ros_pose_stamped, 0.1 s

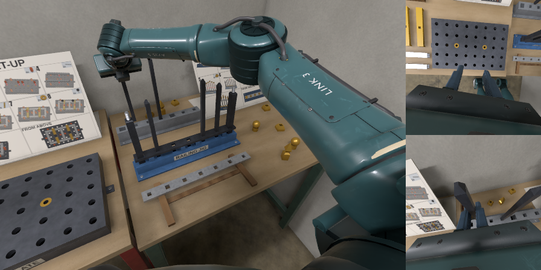R 742 -63 252, 77 1 -64, 1 -100 0, 12. L 387 273 313, 33 -6 -94, -17 -99 0, 45. Base. Head -27 41. Camera 105 -38 507, 67 -34 -66, -45 -89 0
right_pose: {position: {x: 0.7421, y: -0.0628, z: 0.2520}, orientation: {x: -0.907, y: -0.003, z: -0.422, w: 0.002}}
right_gripper: {position: 0.0117}
left_pose: {position: {x: 0.3873, y: 0.2727, z: 0.3128}, orientation: {x: 0.982, y: -0.085, z: 0.171, w: 0.014}}
left_gripper: {position: 0.0451}
base: {forward: 0.0000, left: 0.0000, turn_left: 0.000}
head: {pan: -0.463, tilt: 0.719}

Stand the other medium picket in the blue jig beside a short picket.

right_pose: {position: {x: 0.7202, y: -0.0731, z: 0.2739}, orientation: {x: -0.906, y: -0.003, z: -0.424, w: 0.003}}
right_gripper: {position: 0.0000}
left_pose: {position: {x: 0.3869, y: 0.2726, z: 0.3129}, orientation: {x: 0.982, y: -0.085, z: 0.171, w: 0.014}}
